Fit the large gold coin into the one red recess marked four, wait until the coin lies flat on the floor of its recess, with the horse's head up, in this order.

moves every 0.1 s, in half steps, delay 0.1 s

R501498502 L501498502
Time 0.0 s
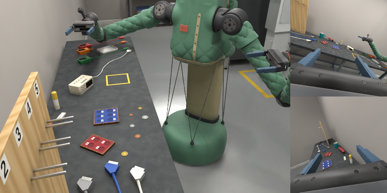C530 R405605600483507402402502517110e409658766 L608618519400507496495484599110e700708596

L492500497499498498500
L478506490500496496494
L456514480501494493500
L436520469504490489495
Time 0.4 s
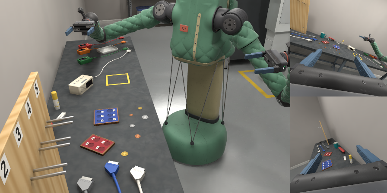C530 R405605600483507402402502517110e409658766 L605619517401509494492484598104e700707595

L419526461503486488500
L414530459503484488495
L408532455504484485500
L408530455504484485495e495458439
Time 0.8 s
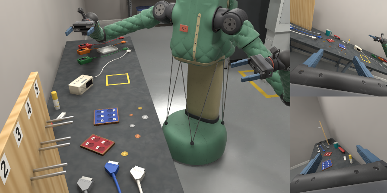C530 R405605600483507402402502517110e409658766 L588625509403518485482482597094e701701588

L408530455504484485500e484460435
L409532457504484485495e475462433
L408532455504484485500e467464429
L411530456504484485496e453472429
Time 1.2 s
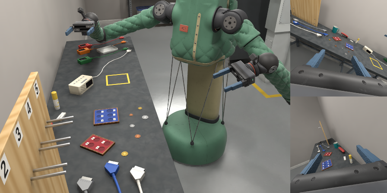C530 R405605600483507402402502518110e409658766 L568632499407529476470481594084e699693575

L410530454504484485500e438480429
L408530455504484485495e423488434
L409530457502484486500e412496440
L409530457502484486495e401502443
